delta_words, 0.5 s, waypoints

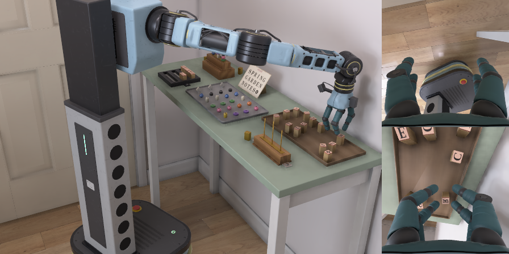R 468 746 1391, -2 100 3, 77 0 64, 24, tips 19 -20 131, 19 20 131, -19 19 131, -19 -20 131. L -451 1161 1969, 0 100 0, 96 0 30, 112, tips 19 66 131, 19 -66 131, -19 -66 131, -19 66 131. Base. Camera 1626, -1 47 88, 100 1 0

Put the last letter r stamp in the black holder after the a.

R down 22 tipnear 1 open 1t500500500i500500500m500500500r500500500 L right 0 tipaway 0 B500500500
